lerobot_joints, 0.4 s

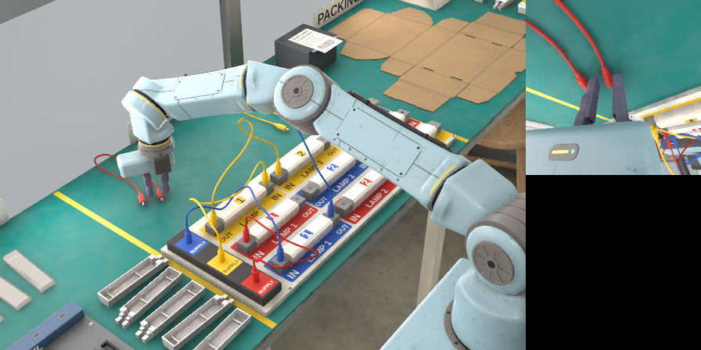R joints 11 78 47 44 -73 87 -154, 760 44 823, -3 1 -100, -51 -86 0, 21. Torso joints 518. Base. Camera -180 797 1750, 53 -59 -61, -77 -64 -4
{"j1.pos": 10.7, "j2.pos": 77.8, "j3.pos": 47.2, "j4.pos": 43.6, "j5.pos": -73.0, "j6.pos": 87.2, "j7.pos": -154.1, "grip.pos": 29, "t1.pos": 518.1, "forward.pos": 0.0, "left.pos": 0.0, "turn_left.pos": 0.0}

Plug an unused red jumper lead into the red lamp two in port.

{"j1.pos": 10.8, "j2.pos": 78.3, "j3.pos": 47.1, "j4.pos": 44.1, "j5.pos": -72.9, "j6.pos": 85.9, "j7.pos": -153.2, "grip.pos": 29, "t1.pos": 518.2, "forward.pos": 0.0, "left.pos": 0.0, "turn_left.pos": 0.0}
